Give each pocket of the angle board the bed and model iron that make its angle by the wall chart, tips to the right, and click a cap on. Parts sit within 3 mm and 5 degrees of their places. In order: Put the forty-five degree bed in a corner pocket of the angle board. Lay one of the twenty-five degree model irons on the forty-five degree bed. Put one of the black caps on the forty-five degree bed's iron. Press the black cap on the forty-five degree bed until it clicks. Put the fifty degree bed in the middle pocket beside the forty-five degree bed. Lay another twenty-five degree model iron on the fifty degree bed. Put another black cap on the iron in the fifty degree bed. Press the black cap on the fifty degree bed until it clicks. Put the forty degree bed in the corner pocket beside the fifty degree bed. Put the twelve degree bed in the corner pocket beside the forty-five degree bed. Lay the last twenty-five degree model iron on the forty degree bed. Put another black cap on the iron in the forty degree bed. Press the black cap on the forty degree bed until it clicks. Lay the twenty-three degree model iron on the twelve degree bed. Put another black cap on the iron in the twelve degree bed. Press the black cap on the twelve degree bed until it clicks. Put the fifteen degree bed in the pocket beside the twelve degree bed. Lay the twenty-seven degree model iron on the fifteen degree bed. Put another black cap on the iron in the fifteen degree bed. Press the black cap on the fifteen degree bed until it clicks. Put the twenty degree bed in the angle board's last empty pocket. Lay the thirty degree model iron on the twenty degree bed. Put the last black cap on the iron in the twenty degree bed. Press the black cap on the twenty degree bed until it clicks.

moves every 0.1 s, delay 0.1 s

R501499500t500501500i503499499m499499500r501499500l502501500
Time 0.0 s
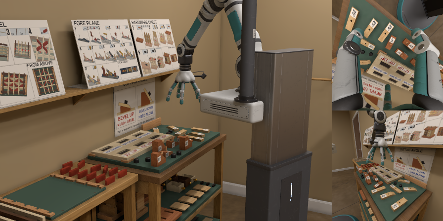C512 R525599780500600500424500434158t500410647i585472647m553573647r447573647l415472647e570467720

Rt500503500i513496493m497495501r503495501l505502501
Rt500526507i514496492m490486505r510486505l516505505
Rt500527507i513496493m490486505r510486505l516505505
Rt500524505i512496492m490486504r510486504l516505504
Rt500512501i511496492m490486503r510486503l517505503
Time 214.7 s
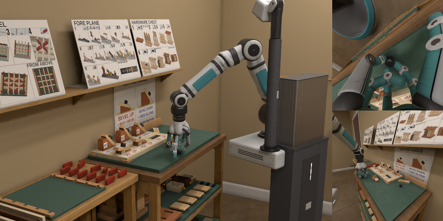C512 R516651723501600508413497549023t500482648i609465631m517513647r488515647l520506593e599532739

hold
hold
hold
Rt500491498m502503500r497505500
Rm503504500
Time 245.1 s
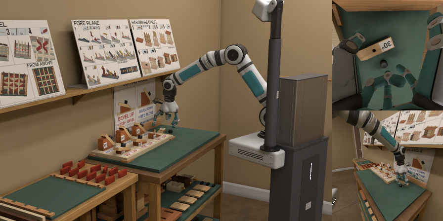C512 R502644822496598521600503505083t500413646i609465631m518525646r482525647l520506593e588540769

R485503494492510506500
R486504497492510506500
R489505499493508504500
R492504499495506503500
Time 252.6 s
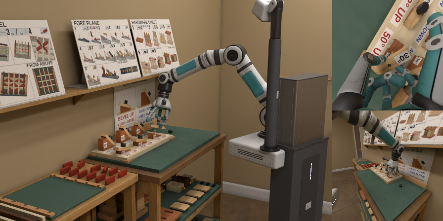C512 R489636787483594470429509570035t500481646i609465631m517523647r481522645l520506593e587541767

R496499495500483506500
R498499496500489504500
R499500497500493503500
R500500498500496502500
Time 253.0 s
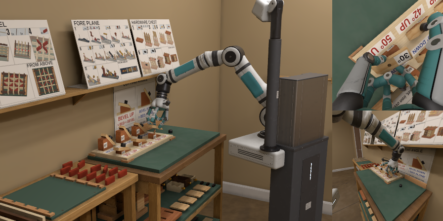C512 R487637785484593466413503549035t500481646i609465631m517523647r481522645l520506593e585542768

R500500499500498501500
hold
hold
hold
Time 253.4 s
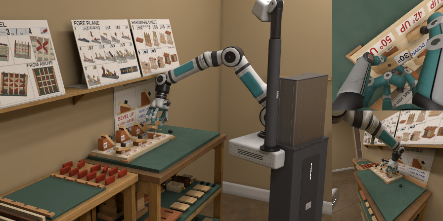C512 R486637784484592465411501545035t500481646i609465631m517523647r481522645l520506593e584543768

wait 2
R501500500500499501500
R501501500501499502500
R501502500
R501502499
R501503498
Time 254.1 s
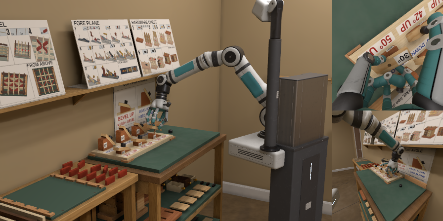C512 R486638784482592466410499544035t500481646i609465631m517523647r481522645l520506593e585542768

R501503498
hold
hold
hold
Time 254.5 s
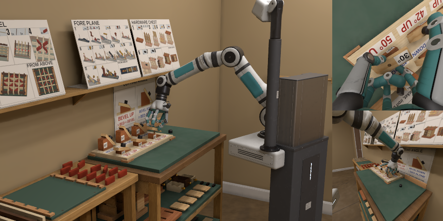C512 R486639784482592466410499544035t500481646i609465631m517523647r481522645l520506593e584543768

R501502499
R500506498
R499508497
R500507497
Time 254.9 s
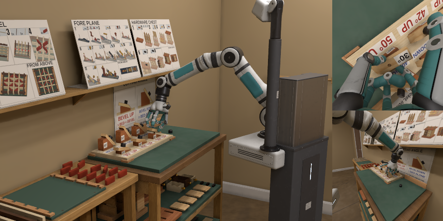C512 R486641783482592466410499544035t500481646i609465631m517523646r481522645l520506593e584543768

R501505498
R501503499
hold
hold
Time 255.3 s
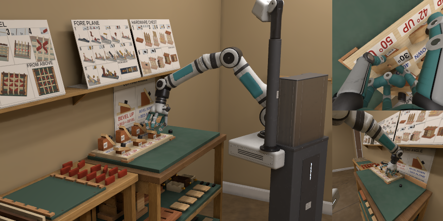C512 R485644782482592466410499544035t500481646i609465631m517523647r481522645l520506593e583544768

hold
Rt500488499m505507500r495506499
Rt500491497m504506499r496506498
Rt500491497
Rt500494500m503504500r497507501
Rt500498502m501502501r500504502
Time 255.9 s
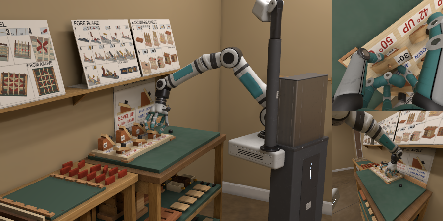C512 R485644782482592466410499544049t500472644i609465631m520528646r477527644l520506593e582544768

Rt500500503r501502502
Rt500502502r502500502
hold
hold
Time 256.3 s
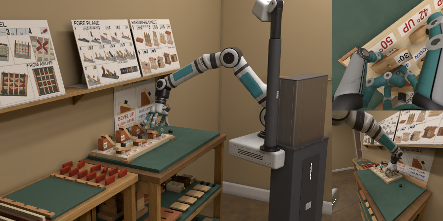C512 R485644782482592466410499544054t500471646i609465631m522530647r477530646l520506593e582544768

hold
R502494502
R502489504500499500500
R504489507501499500500
R506493509503498501500
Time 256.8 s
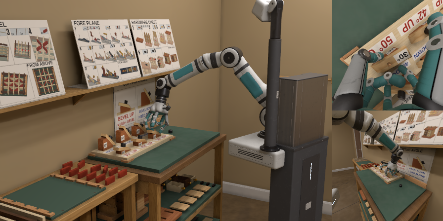C512 R485642783483592466410499544052t500471647i609465631m522530647r478530647l520506593e583543768

R510497514505495501500
R513499520508493501500
R516501528510491500500
R519503533512489499500
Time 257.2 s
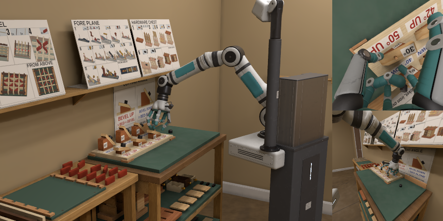C512 R489640790484594471407495538052t500471647i609465631m522530647r478530647l520506593e585542769

R520507536513488497500
R520508536513488495500
R519508534512489495500
R518507531510489495500
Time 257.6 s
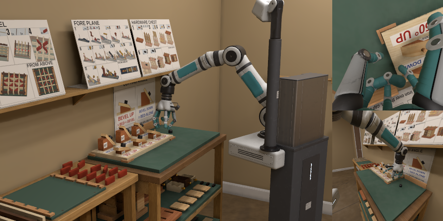C512 R497643805491599486402493520052t500471647i609465631m522530647r478530647l520506593e587542771

R515505525509491496500
R512504520507493496500
R509503514505495497500
R506503509504497498500
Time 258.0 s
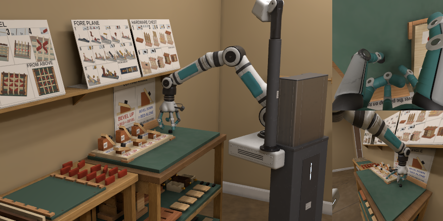C512 R503646817498600498400498506052t500471647i609465631m522530647r478530647l520506593e586543773

R504501504
R502499501501499500500
hold
hold
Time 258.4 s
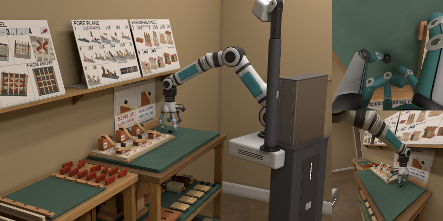C512 R504647819500600501400499503052t500471647i609465631m522530647r478530647l520506593e586543773

Rm495493500r505493500
Rm496494501r504494501
Rm496494501r504494501
Rm496494501r504494501
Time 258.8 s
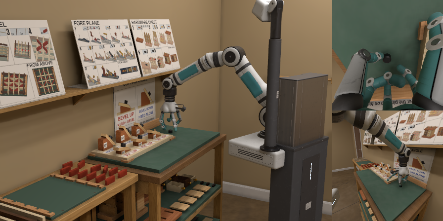C512 R504647819499600502400499502045t500471647i609465631m518525647r481525647l520506593e586543773

Rm496494500r505494500
Rm495493499r506493499
Rm495493498r505493498
Rm496495499
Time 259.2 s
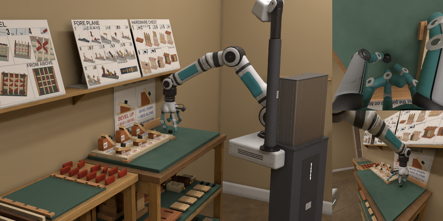C512 R504647819499600502400499502034t500471647i609465631m514519647r487519648l520506593e586543773

hold
hold
R501505500
R501511499500501501500
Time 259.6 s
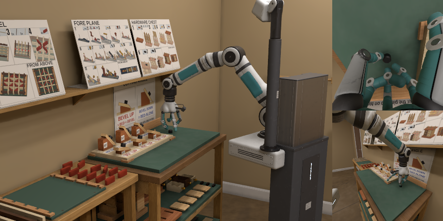C512 R504647819499600502400499502028t500471647i609465631m511515647r489515646l520506593e586543773

R503512499
R504508500
R504504500
hold
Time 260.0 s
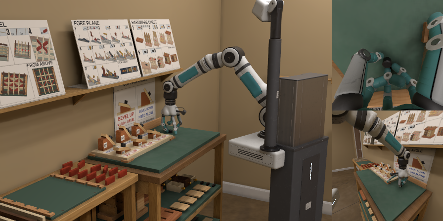C512 R505652819499600502400499503028t500471647i609465631m511515647r489515646l520506593e585543774

hold
hold
Rt500512500
hold
Rt500511500
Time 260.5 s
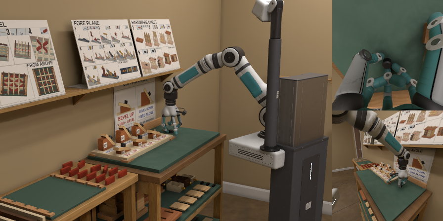C512 R505652819499600502400499503024t500476647i609465631m511515647r489515646l520506593e586543774

hold
Rt500506498r501499500
Rt500508497m500498499
Rt500509496m500497498r502497500
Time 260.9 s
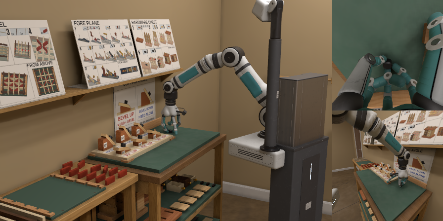C512 R505652819499600502400499503022t500483647i609465631m511516647r489516647l520506593e586543774

Rt500509496m500495498r502496499
Rm499494497r502494498
Rt500506496m499492497r503492497
hold
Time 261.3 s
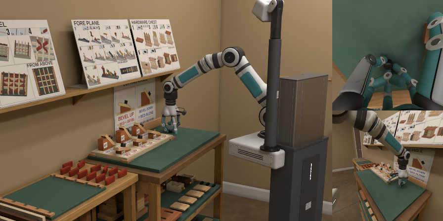C512 R505652819499600502400499503021t500485647i609465631m512516647r489516648l520506593e586543774

hold
hold
R501496500
R501492500
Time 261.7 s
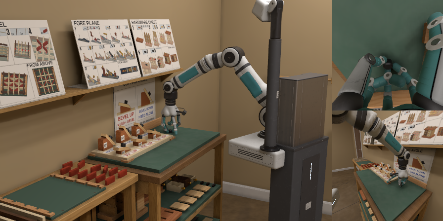C512 R505652819499600502400499503020t500484646i609465631m512515647r489515648l520506593e586543774

R501488500
R502487500
R501488500
R501490500
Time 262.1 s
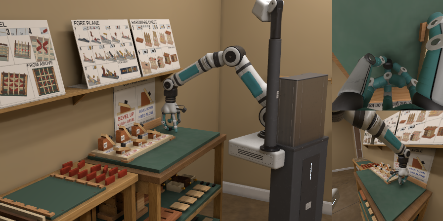C512 R505648819499600502400499503020t500484646i609465631m513515647r489515648l520506593e587542773

R501493500
hold
R501498500
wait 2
R499497494499500502500
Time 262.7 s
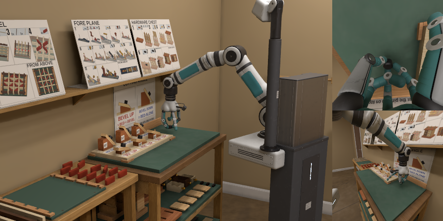C512 R505645819499600502400499503020t500484646i609465631m513515647r489515648l520506593e587542772

R495495487497499503500
R490493478495499505500
R486492470494499508500
R482490462492498510500
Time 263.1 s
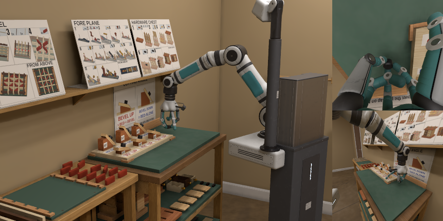C512 R502644814495600498400495503020t500484646i609465631m513515647r489515648l520506593e588541771

R479488458491498511500
R479488459491498511500
R482489462492498511500
R486490469493498509500
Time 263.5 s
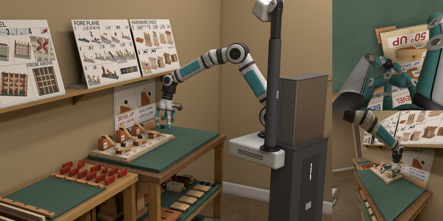C512 R493640797480597486402480502020t500484646i609465631m513515647r489515648l520506593e591538766

R489492477494499507500
R492494485496499504500
R496496490498499503500
R499498494
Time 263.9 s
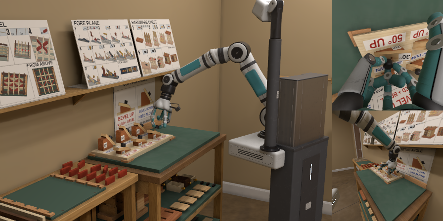C512 R487637786471593478404471502020t500484646i609465631m513515647r489515648l520506593e592537764

R500499496499500501500
R500500498499500501500
hold
hold
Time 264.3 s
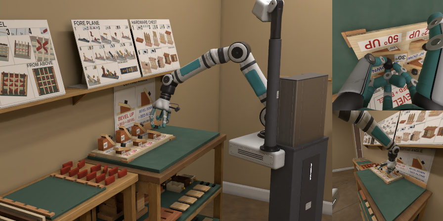C512 R486637784470592476405469502020t500484646i609465631m513515647r489515648l520506593e592537764

hold
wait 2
R502500499501501500500
R501502499
R501502498500500500500
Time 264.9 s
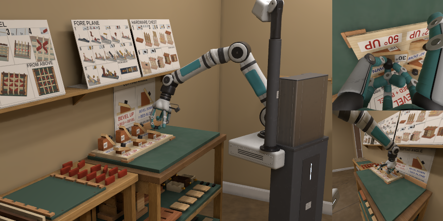C512 R486637784469592477405469502020t500484646i609465631m513515647r489515648l520506593e592537764

R500502499
R501503498
R501504498
R501503498
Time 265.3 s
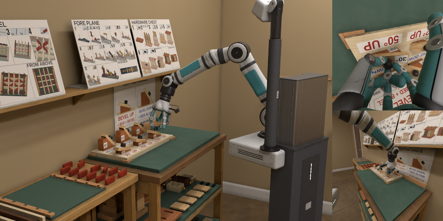C512 R486639783470592477405469502020t500484646i609465631m513514647r489515648l520506593e591537764

hold
hold
Rt500490500m503504500r497504500
Rt500491498m504506500r496506500
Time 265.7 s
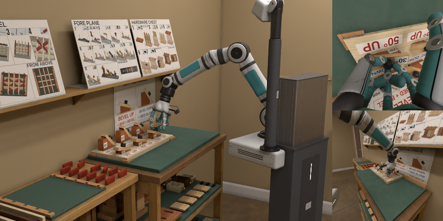C512 R486639783470592477405469502020t500484646i609465631m513514647r489515648l520506593e591537764

Rt500491497
Rt500489498
Rt500485502m500501500r499501500
Rt500488503m498500500r500499499
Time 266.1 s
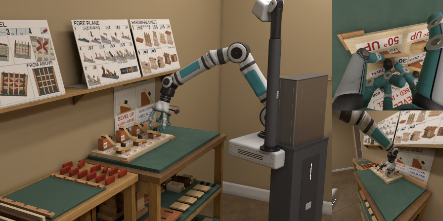C512 R486639783470592477405469502037t500471643i609465631m517520647r486521648l520506593e591537764

R501499500
hold
hold
R502494502
R503489503
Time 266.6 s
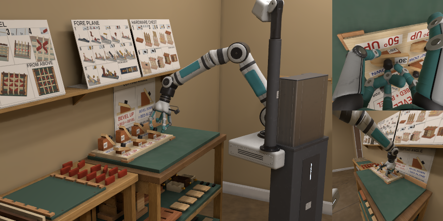C512 R486639783470592477405469502042t500462646i609465631m515519647r486519647l520506593e591537764

R504486504
R505487502500500499500
R507492499498499496500
R509497495497499494500
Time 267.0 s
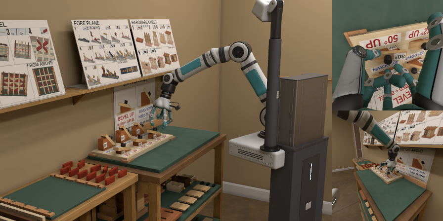C512 R487634784471593477405470502042t500462646i609465631m515519647r486519647l520506593e593536763

R509499493497499493500
R509498492497498493500
R506501494497499495500
R503505497
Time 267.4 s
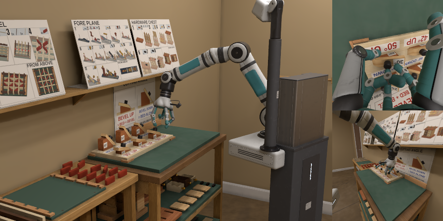C512 R491634781481594472402480501042t500462646i609465631m515519647r486519647l520506593e591537764

R500508497
R500509497
R500508497r498503502
Rr495505504
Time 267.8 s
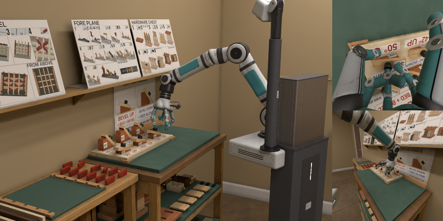C512 R490636781480594472402480502040t500462646i609465631m515519647r488518644l520506593e590538764

hold
Rr494505504
R503505497r493505504
R503501498
R504496500r493505504
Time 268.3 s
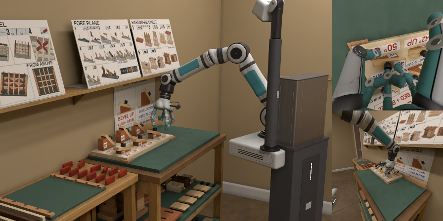C512 R490636781480594472402480502040t500462646i609465631m515519647r487518644l520506593e590538764

R504492502
R504489504r496504503
R504486505r502500500
R504486504r504498499
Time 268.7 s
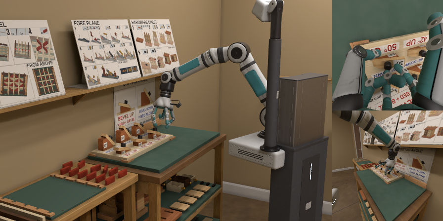C512 R491634781481594471402481502045t500462646i609465631m515519647r481522648l520506593e591537764

R502490503r504497498
hold
hold
hold
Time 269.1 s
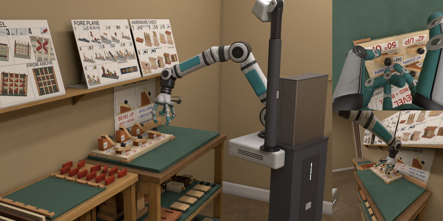C512 R492630782481594471402481502043t500462646i609465631m515519647r485521647l520506593e592537764

R506495498501500500500t500497500i471509515m509513500r492512500l490497521
R512490496502500499500t500493500i435521516m512517500r489516500l452484550
R520486493505500497500t500490500i440519514m513518500r488518500l445482548
R527483491507500495500t500489500i463512503m510514500r490514500l443481534
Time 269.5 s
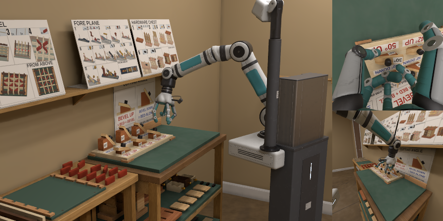C512 R494628782482594472402482501057t500459646i586472643m520527647r480528647l512504613e595535763

R535480489510500494500t500489500i492502499m508512500r492512500l457486512
R540477489511500493500t500489500i505498499m507511500r492510500l471491504
R540477488511500492500t500489500i509497500m507510500r492510500l480494501
R537479489510500492500t500488500i511497500m507510500r492510500l486495500
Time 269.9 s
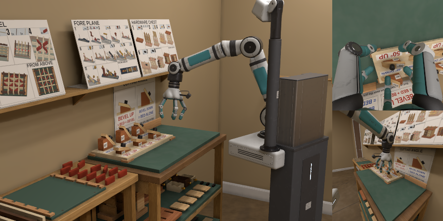C512 R508621778489598485401489499091t500446646i551483647m531543647r469543647l452484647e607529756

R531483491508500493500t500488500i512496500m507510500r493510500l488496500
R525487493506499495500t500488500i512496500m508510500r493510500l488496500
R518490495504499497500t500489500i512496500m508510500r493510500l488496500
R512493496502500498500t500489500i511496500m507510500r493510500l488496500
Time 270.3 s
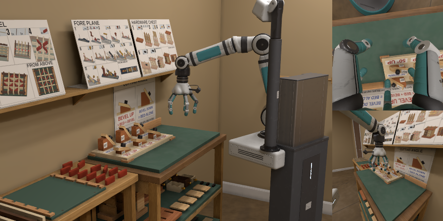C512 R521613775498600498400498498120t500431647i565479647m540555647r460555647l436479647e618526751

R506496498t500489500i511497499m507510499r493510499l489496499
Rt500489500i511497499m507509499r493509499l489497499
R501499500t500488500i511497500m507509500r493509500l489497500
Rt500492500r495506500
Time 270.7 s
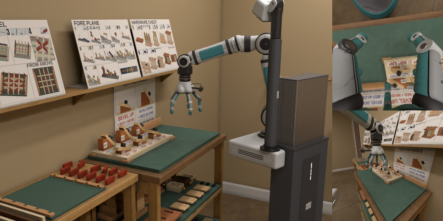C512 R524612774500600500400500498149t500417647i578475647m548567647r452566647l422474647e621526750

Rt500496500m502503500r498503500
hold
hold
hold
